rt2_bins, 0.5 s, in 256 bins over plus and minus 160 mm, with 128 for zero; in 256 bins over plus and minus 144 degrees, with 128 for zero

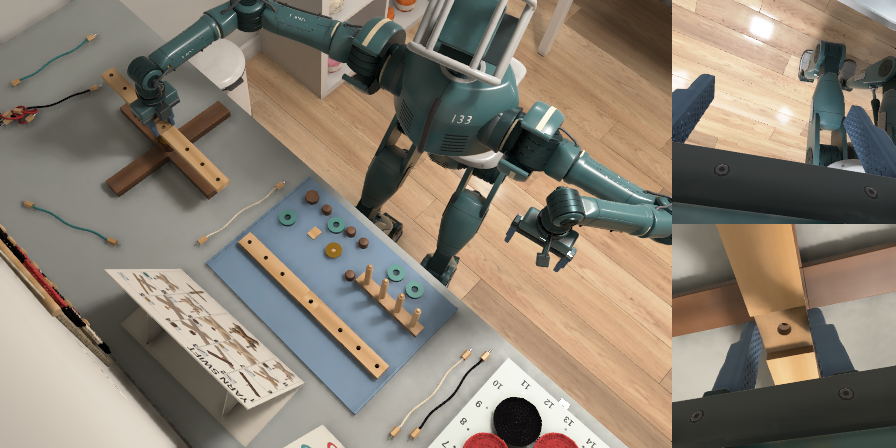R 422 -600 911, 0 0 -100, -98 19 0, 40. L 248 342 1030, -1 0 -100, 0 -100 0, 110. Base. Camera 1019 303 2370, -38 -23 -89, -57 82 3

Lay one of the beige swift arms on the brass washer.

0 128 128 106 128 128 128 187 128 128 128 128 128 128 0 128 128 128
